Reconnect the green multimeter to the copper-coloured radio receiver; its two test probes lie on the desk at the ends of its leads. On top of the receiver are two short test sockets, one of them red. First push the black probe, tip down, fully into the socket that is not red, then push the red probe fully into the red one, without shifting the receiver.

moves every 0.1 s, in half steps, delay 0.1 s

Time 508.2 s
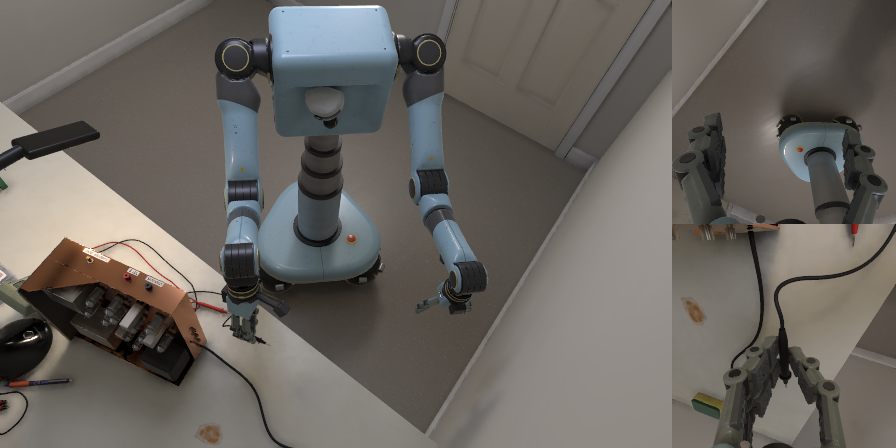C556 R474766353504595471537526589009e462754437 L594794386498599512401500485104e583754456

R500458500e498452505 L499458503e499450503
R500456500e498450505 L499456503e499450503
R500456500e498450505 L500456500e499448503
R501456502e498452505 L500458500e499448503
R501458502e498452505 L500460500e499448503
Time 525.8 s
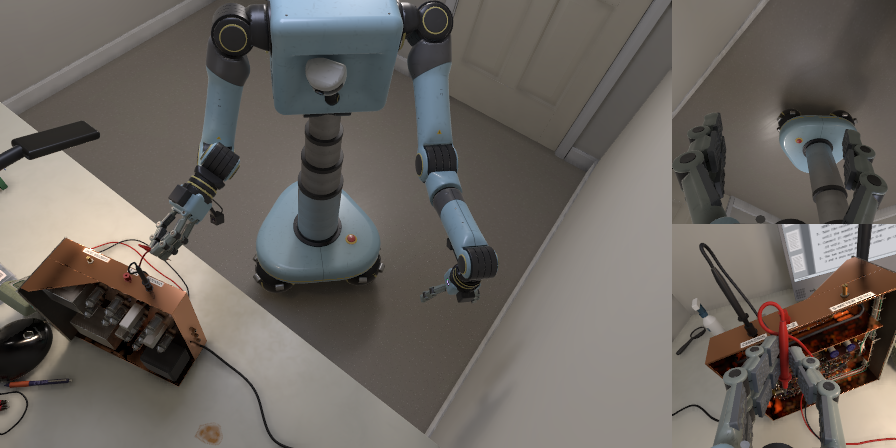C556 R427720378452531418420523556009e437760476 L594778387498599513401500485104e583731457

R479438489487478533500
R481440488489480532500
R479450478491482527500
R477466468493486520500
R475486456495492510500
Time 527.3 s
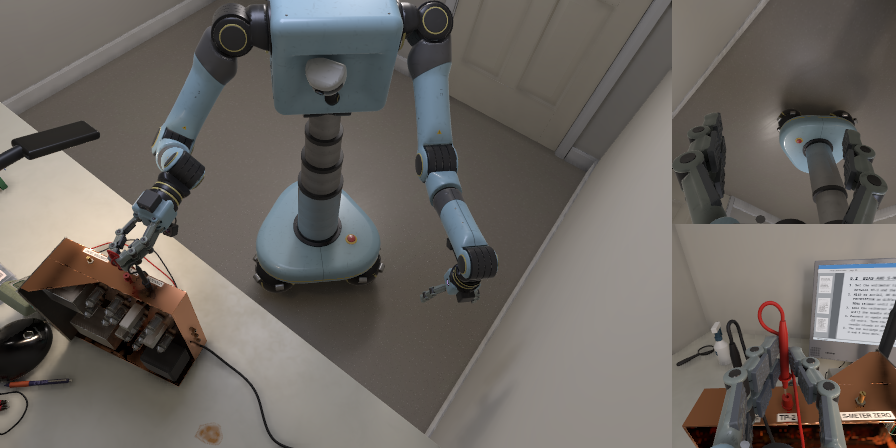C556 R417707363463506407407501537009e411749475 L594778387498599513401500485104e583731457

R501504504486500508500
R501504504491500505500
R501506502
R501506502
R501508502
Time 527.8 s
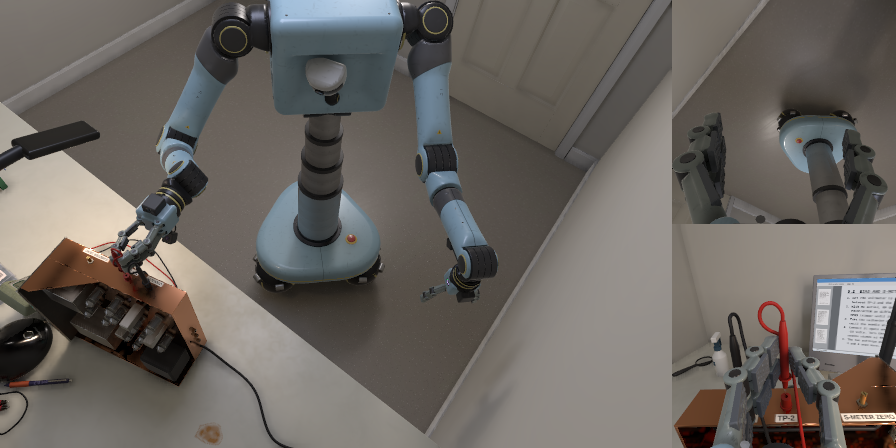C556 R417708364463496407407499538009e412751479 L594778387498599513401500485104e583731457

R501508502
R500508500
R500508500
hold
hold
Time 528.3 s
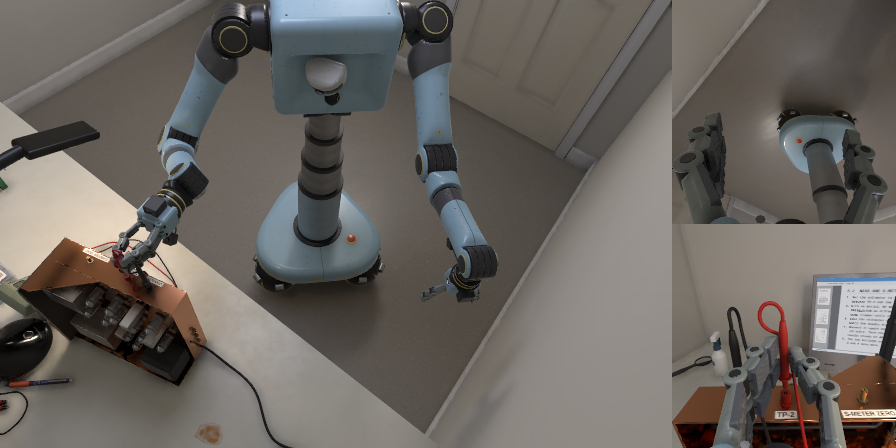C556 R417709364462495407407499538009e412752480 L594778387498599513401500485104e583731457

hold
R500508500
R500512500503500497500
R500516500
R500518500
R500520500
R500522500
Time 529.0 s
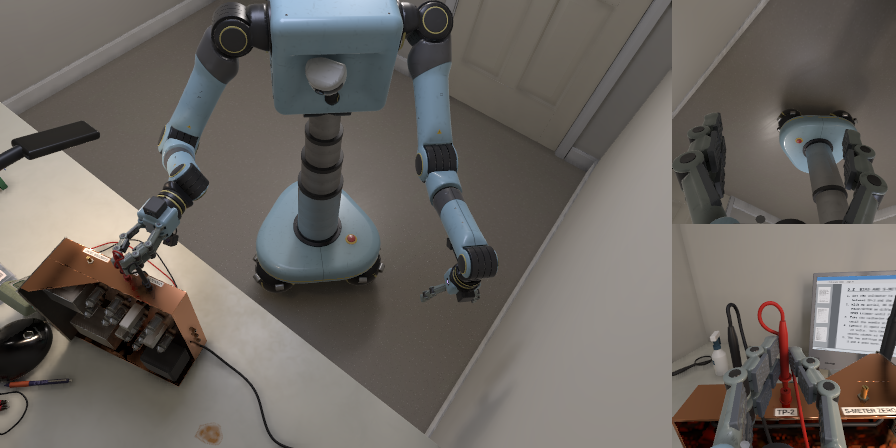C556 R417710364462495407407499538009e413752481 L594778387498599513401500485104e583731457

R500516500
hold
R500508500504500499500
R500502500
R500500500
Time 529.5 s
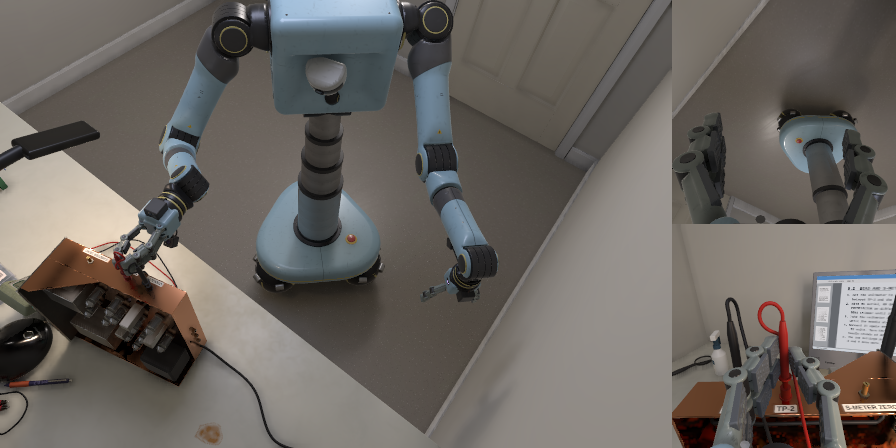C556 R417711364462495407407499538009e413753481 L594778387498599513401500485104e583731457

R500498500
hold
hold
R501498502498500501500
R501498502498500501515
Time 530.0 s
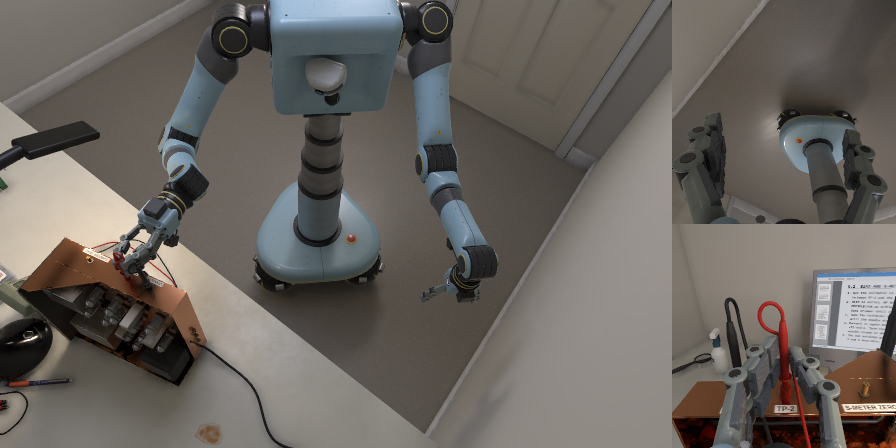C556 R417711364462497407407499538009e413752481 L594778387498599513401500485104e583732457

hold
hold
hold
hold
hold
R504500511
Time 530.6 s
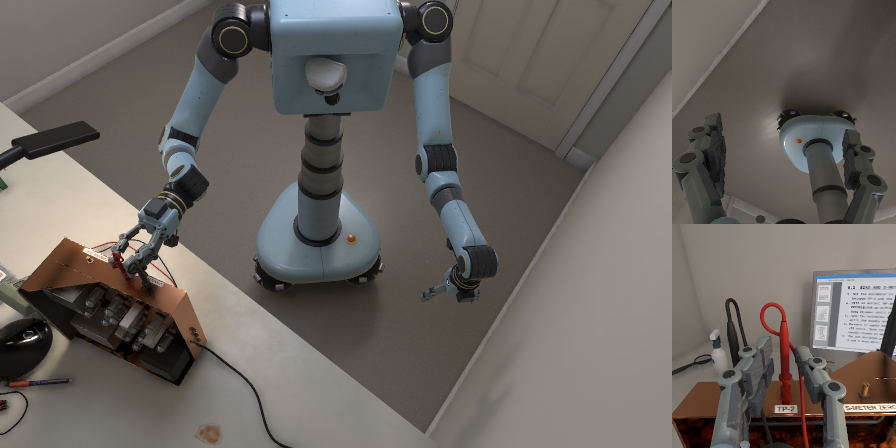C556 R417711364462496407407499538024e413752481 L594778387498599513401500485104e583731457

R509500524500500500506
R516500543
R521498556500500500519
R528496568
R528494573500500500514
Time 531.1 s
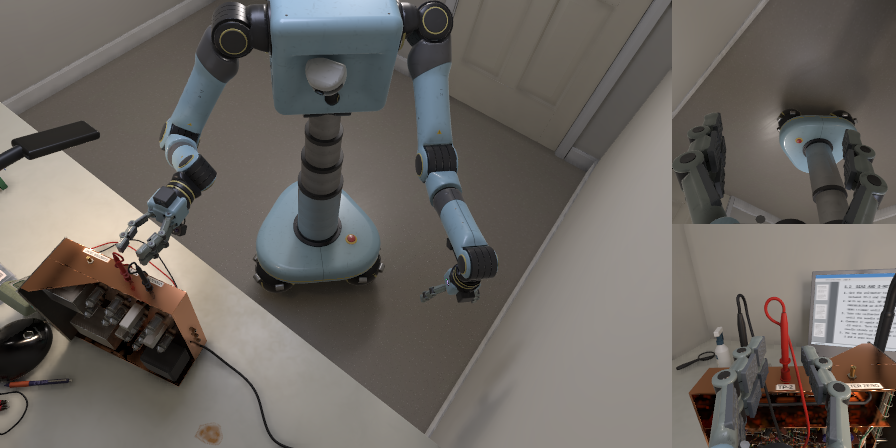C556 R421711373462496407407499538042e412754486 L594778387498599513401500485104e583731457

R524494564
R518494547
R509496524
hold
hold
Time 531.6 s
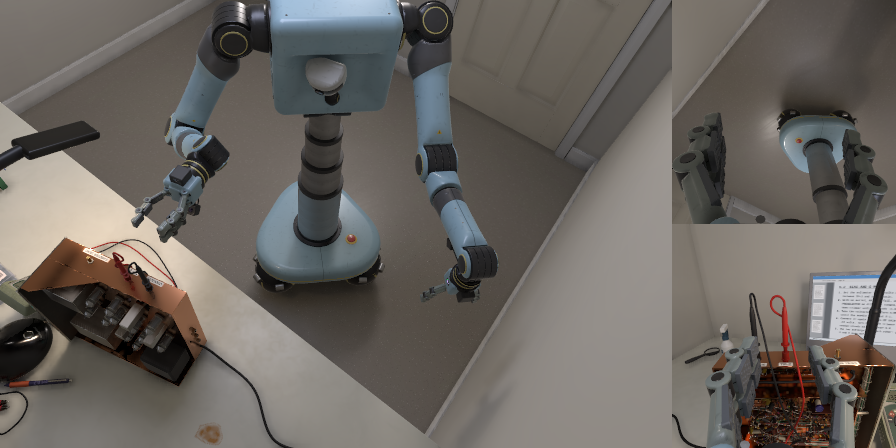C556 R425710385463496407407499537050e413756495 L594778387498599513401500485104e583731457

R500500500
hold
hold
hold
hold
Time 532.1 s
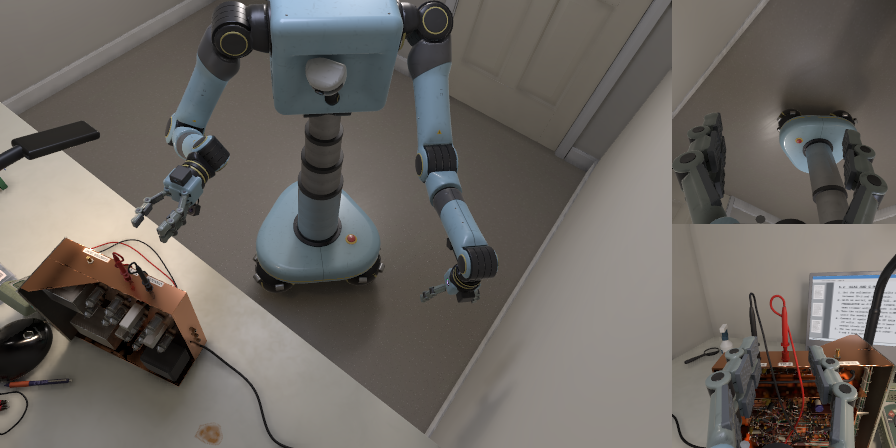C556 R425710385462496407407499538050e413757495 L594778387498599513401500485104e583731457

hold
hold
hold
hold
hold
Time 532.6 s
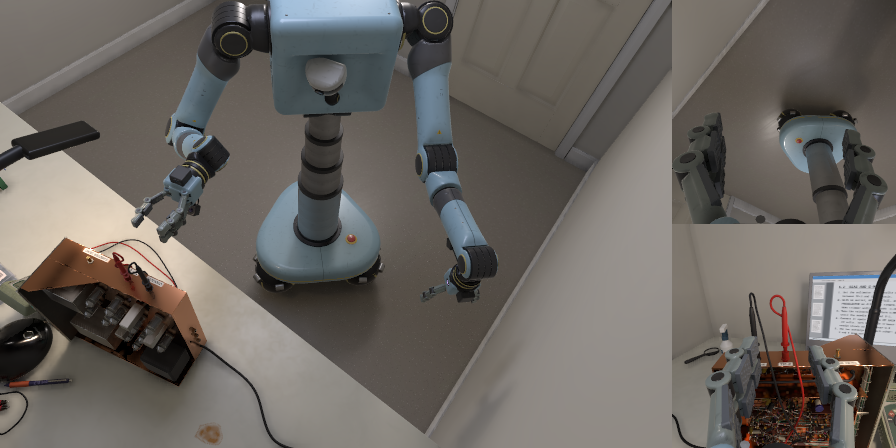C556 R425710385462496407407499538050e413757495 L594778387498599513401500485104e583731457

done
